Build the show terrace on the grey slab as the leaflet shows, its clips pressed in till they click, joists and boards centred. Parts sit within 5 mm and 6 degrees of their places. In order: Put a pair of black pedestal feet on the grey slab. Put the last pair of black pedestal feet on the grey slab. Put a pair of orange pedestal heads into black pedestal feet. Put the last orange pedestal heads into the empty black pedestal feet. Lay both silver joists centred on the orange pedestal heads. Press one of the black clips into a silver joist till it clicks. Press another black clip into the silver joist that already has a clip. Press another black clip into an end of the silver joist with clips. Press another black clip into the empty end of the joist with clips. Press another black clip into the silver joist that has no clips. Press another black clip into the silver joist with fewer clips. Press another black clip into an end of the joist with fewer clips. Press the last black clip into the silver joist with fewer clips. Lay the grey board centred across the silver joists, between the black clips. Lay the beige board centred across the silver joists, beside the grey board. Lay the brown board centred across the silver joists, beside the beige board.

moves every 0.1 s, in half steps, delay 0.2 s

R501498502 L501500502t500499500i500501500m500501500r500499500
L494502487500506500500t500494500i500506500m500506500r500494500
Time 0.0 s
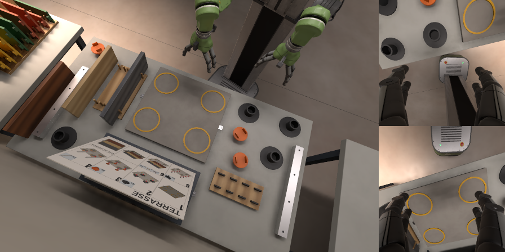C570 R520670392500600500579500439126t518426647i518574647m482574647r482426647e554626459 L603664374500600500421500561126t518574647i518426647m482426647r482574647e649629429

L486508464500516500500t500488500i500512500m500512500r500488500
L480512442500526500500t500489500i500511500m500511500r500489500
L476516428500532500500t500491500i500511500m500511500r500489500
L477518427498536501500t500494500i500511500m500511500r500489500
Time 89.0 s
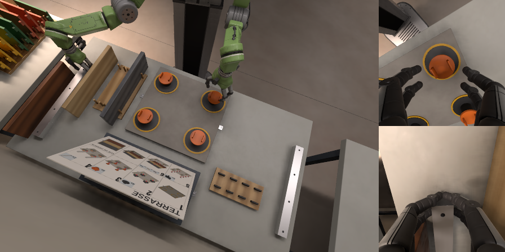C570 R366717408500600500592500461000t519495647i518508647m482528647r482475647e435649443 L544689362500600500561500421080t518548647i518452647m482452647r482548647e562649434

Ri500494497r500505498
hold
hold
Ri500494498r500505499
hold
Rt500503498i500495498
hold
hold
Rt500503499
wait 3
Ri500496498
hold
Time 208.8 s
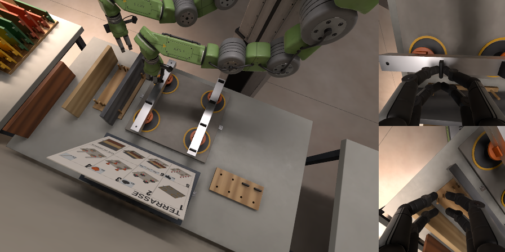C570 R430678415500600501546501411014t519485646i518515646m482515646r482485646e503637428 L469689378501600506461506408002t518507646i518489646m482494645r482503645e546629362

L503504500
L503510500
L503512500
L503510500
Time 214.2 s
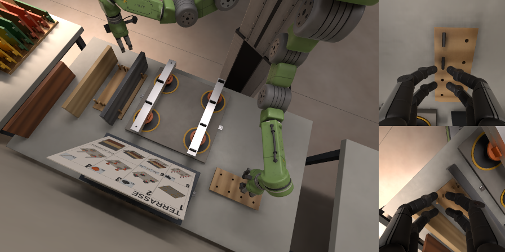C570 R430678415499600501546501411014t519485646i518515646m482515646r482485646e503637428 L573702255500600501461501408017t519517646i518483647m482484647r482517646e587646331

hold
hold
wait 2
L500500503
hold
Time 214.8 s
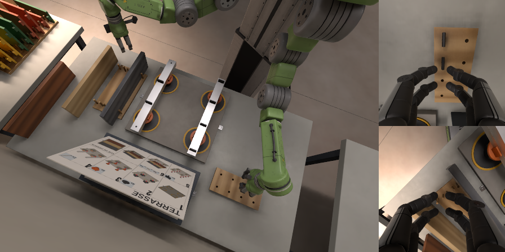C570 R430678415499600501546501411014t519485646i518515646m482515646r482485646e503637428 L573702256500600500461500408017t519517646i518483647m482484647r482517646e587646331

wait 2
L497524500
L496548499
L497552500
L499544501
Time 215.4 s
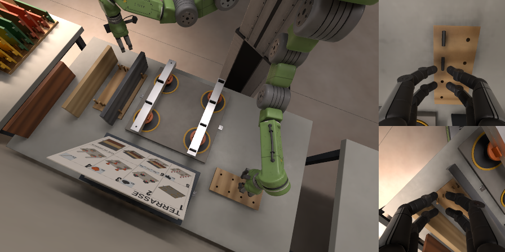C570 R430678415499600501546501411014t519485646i518515646m482515646r482485646e503637428 L573706256500600500461500408017t519517646i518483647m482484647r482517646e587647331

L501524501
hold
hold
hold
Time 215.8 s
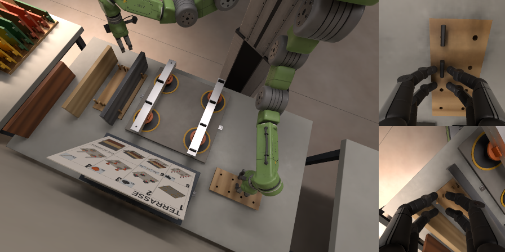C570 R430678415499600501546501411014t519485646i518515646m482515646r482485646e503637428 L573713255500600500461500408017t519517646i518483647m482484647r482517646e587649331

Rt500502500i500497500m500498500r500502500 Lt500498500i500503500m500503500r500498500
Rt500505500i500495500m500496500r500504500 Lt500496500i500505500m500505500r500496500
Rm500496500r500504500 Lt500496500i500505500m500505500r500496500
Rt500505500i500495500m500495500r500505500 Lt500496500i500505500m500505500r500495500
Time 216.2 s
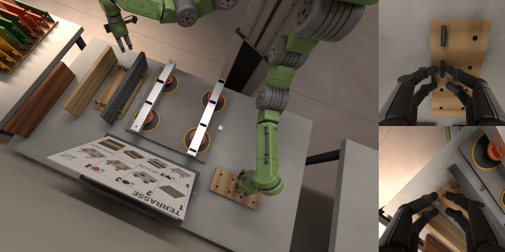C570 R430678415499600501546501411011t519486646i518513647m482514646r482486646e503637428 L573713255500600500461500408015t519516646i518485647m482485647r482516646e587649331

Rt500505500i500495500m500495500r500505500 Lt500496500i500505500m500505500r500495500
Rt500505500i500495500m500495500r500505500 Lt500496500i500505500m500506500r500495500
Rt500504500i500496500m500495500r500505500 Lt500501500i500501500m500506500r500495500
Rt500503498i500494497m500495498r500505498 Li500500499r500495500
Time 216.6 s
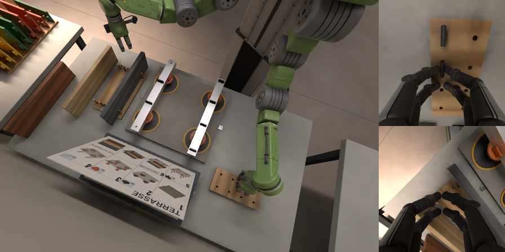C570 R430678415499600501546501411000t519493647i518507647m482508647r482492647e503637428 L573713255500600500461500408006t519511647i518489647m482492647r482510647e587649331

Rt500506497i500490496m500492496r500508496 Lt500494498i500508497m500506497r500494498
Rt500505498i500493497m500494497r500506497 Lt500483493i500522489m500520488r500481489
Rr500505498 Lt500475487i500534479m500532478r500469479
Rm500495498 Lt500474485i500538475m500535475r500466476
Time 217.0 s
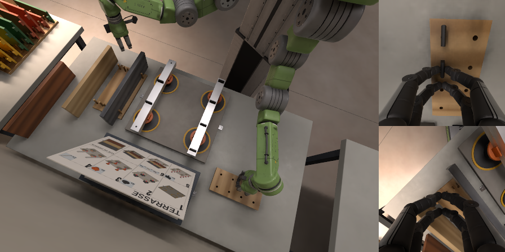C570 R430678415499600501546501411000t519494646i518506647m482506646r482494646e503637428 L573713255500600500461500408003t519510647i518491647m482495646r482506646e587649331

R504498498500498500500 L501494501
R518498478499492499500t500504498 L501468501m500534476
R535498454494482497500 L499440501
R550498435493474496500e529492492 L489414506e498486496
R561498423491470495500t500503498i500494497 L476402514500500500500
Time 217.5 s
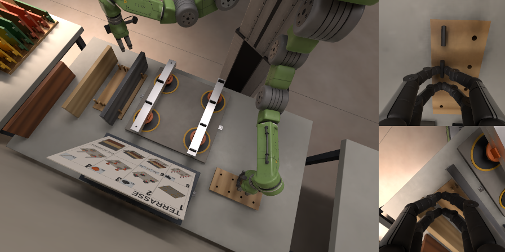C570 R432678413500600500548500412000t519494647i518506647m482506646r482494646e504637428 L572711255500600500461500408002t519509646i518492646m482496646r482506645e587649331

R565498416491468492500m500496498r500504498 L457406523
R564500414491468492500i500495498e522486488 L437420535e492482500
R561500415491468492500 L421438541
R561500415491468492500 L411456545
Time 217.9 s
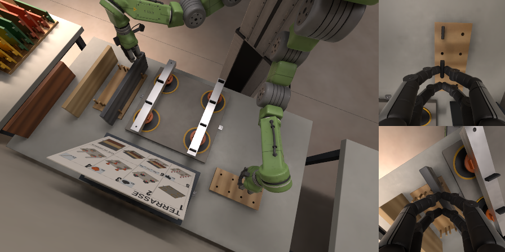C570 R444677396504600496566494425000t519494646i518506647m482506646r482494646e511636425 L567691258500600499461499408002t519509646i518492646m482496646r482506645e586644332

R564506414493466490500 L404470550
R562512416493468490500 L401480550
R557524422493470490500 L401490550
R550538432494474492500t500503499i500496498 L401496550
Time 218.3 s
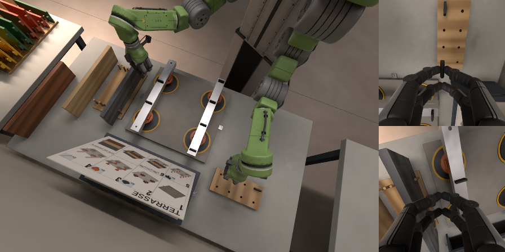C570 R458678377512599493582486444000t519494646i518506647m482506646r482494646e514634422 L548681267500600499461499408002t519509646i518492646m482496646r482506645e581640334

R534548455497482494500 L401500550
R518550478497492497500 L401500550
R505540494m500496498 L403500551
R501528501497500500500 L401500553
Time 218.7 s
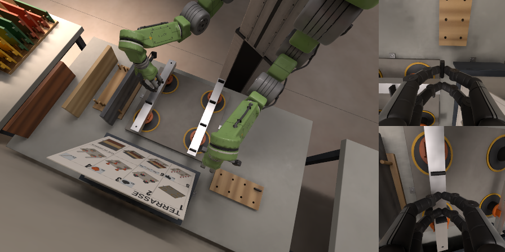C570 R469687362519598493590480462000t519494646i518506647m482506646r482494646e514640417 L524680279501600500461500408002t519509646i518492646m482496646r482506645e572637335

R499520504 L403502551
R496518504t500502498e499508501 L401502550e448472497
R497516506t500510494i500482490m500483491r500516491e499500501 L401502550e470480500
R499516504t500518489i500468480m500470481r500528482 L401500547e436480498
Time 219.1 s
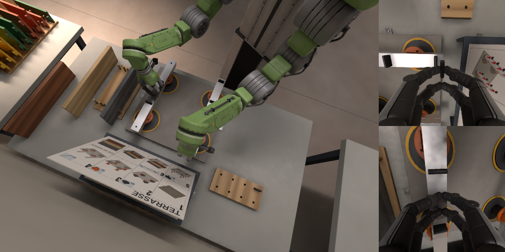C570 R468692361519598492590479462000t519496645i518508647m482507646r482494646e514642417 L502680290501600500461500408002t519509646i518492646m482496646r482506645e561633334

Rt500522486i500463474m500464475r500533477 L398502547e429480497
Ri500463475m500465476 L398502547e431474501
Rt500522487 L400502549
L400500549
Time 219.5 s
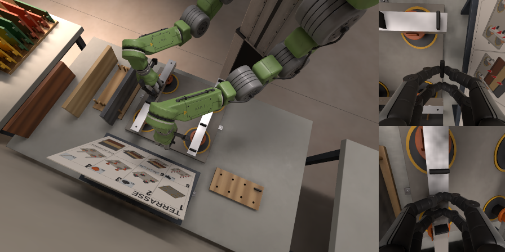C570 R468693361519598492590479462000t519498644i518507646m482506645r482496644e513642417 L481681301501600500461500408002t519509646i518492646m482496646r482506645e547627334

L401500547
R502514504t500522487i500462475m500465476r500533478 L401500547
L407502544
L414502540
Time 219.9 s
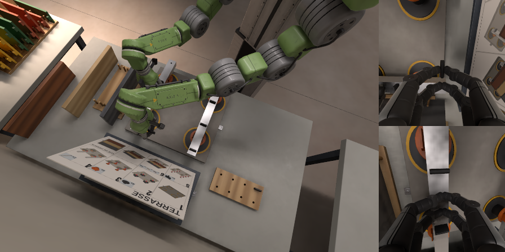C570 R468693361519598492590479462000t519498644i518507646m482506645r482496644e513642417 L461681310501600500461500408002t519509646i518492646m482496646r482506645e534621335

L432504532
L453506521
L478506509
L492502503
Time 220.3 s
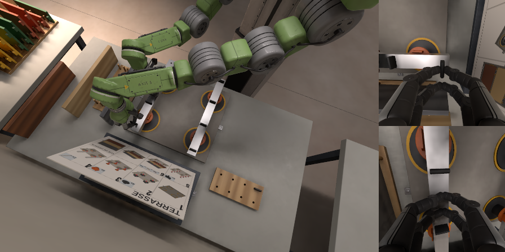C570 R468693361519598492590479462000t519498644i518507646m482506645r482497644e513642417 L443682319501600500461500408002t519509646i518492646m482496646r482506645e517607337

hold
hold
hold
hold
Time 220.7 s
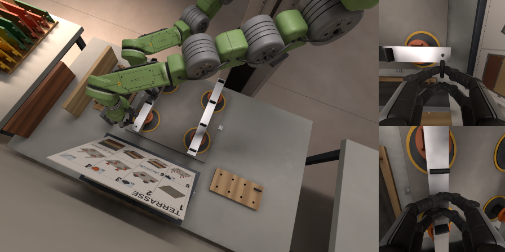C570 R468693361519598492590479462000t519498644i518507646m482506645r482497645e513642417 L440683321500600500461500408002t519509646i518492646m482496646r482506645e513602337

L501498499
hold
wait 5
L511506497e510528498
L521512492
